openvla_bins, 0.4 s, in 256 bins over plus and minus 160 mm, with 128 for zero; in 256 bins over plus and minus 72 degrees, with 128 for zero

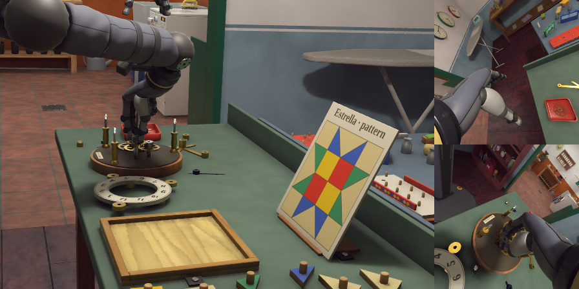R -169 -20 1300, -7 95 31, -63 -28 73, 10, tips 15 33 124, 24 57 126, 6 58 125, -10 43 56, -22 42 51. L -181 -345 1589, -5 96 28, -83 12 -55, 96, tips 15 12 123, 21 -106 124, 4 -106 125, -13 -107 122, -28 -104 102. Base. Camera 1230, 5 -96 -28

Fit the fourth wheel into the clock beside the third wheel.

128 133 129 128 128 128 0 128 128 128 128 128 128 128 128 128 128 128 128 128 128 128 128 128 128 128 128 128 255 128 128 128 128 128 128 128 128 128 128 128 128 128 128 128 128 128 128
